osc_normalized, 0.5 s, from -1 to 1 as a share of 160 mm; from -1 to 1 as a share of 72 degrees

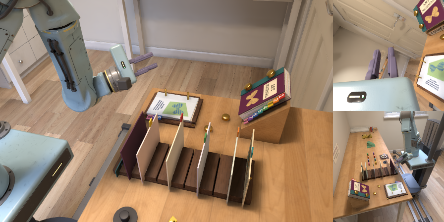R 415 359 231, 79 59 18, 47 -38 -80, 18. Base. Camera 653 -213 611, -26 70 -66, 95 29 -6

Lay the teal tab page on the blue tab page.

[0.528, -0.560, 0.026, -0.142, -0.141, 0.160, 0.50, 0.000, 0.000, 0.000]
